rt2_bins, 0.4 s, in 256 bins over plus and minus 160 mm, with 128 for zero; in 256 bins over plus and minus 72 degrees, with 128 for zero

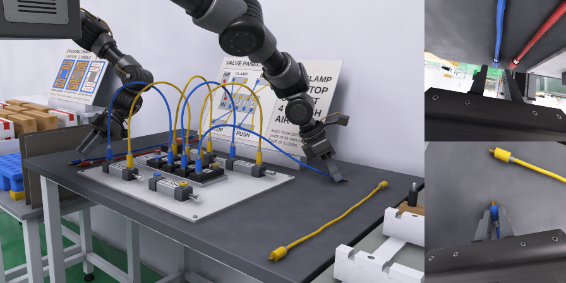R 688 -468 11, 32 -40 -86, -78 -63 0, 14. L 297 163 34, -74 8 -67, -11 -99 0, 30. Camera -284 -935 345, 70 67 -23, 69 -72 1

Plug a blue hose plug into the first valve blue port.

0 128 128 128 128 128 128 255 115 130 112 128 128 128 187
